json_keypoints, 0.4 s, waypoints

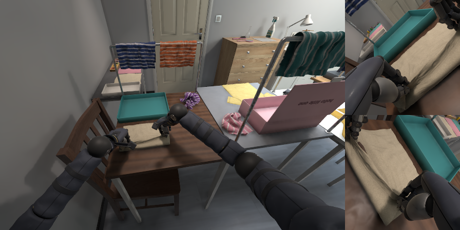R 617 -45 823, -6 -4 -100, 87 49 -7, 0, tips 18 50 119, 16 61 125, 5 38 121, -12 48 122, -28 49 109. L 593 144 822, 23 -4 -97, -96 18 -23, 0, tips 15 -43 125, 22 -53 127, 6 -51 126, -13 -47 122, -27 -49 109. Base. Head -9 40. Camera 134 -13 1359, 76 -12 -64, -16 -99 0
{"right": {"points": [624.6, -40.5, 942.9, 608.3, -49.6, 823.9, 625.7, -39.8, 822.5], "thumb": [18.4, 50.4, 119.0], "index": [16.2, 61.5, 124.9], "middle": [5.0, 38.4, 120.7], "ring": [-12.3, 47.6, 121.8], "little": [-27.9, 49.4, 109.4]}, "left": {"points": [565.8, 149.5, 939.0, 583.8, 146.1, 820.0, 602.9, 142.5, 824.7], "thumb": [15.4, -43.2, 124.5], "index": [22.3, -53.3, 126.6], "middle": [5.6, -50.7, 126.3], "ring": [-12.6, -47.1, 121.7], "little": [-27.2, -49.2, 109.4]}, "base": [0.0, 0.0, 0.000], "head": [-0.157, 0.690]}

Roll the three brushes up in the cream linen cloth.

{"right": {"points": [639.0, -39.6, 928.9, 621.8, -49.7, 810.1, 639.1, -39.8, 808.5], "thumb": [20.4, 73.8, 104.1], "index": [19.5, 38.9, 115.7], "middle": [4.8, 35.4, 118.7], "ring": [-12.3, 47.5, 121.8], "little": [-27.8, 49.4, 109.4]}, "left": {"points": [579.6, 150.0, 935.4, 595.0, 147.0, 816.0, 614.2, 143.4, 820.3], "thumb": [21.0, -83.6, 99.5], "index": [18.1, -26.4, 113.2], "middle": [4.9, -37.1, 119.0], "ring": [-12.6, -47.3, 121.7], "little": [-27.5, -49.5, 109.4]}}
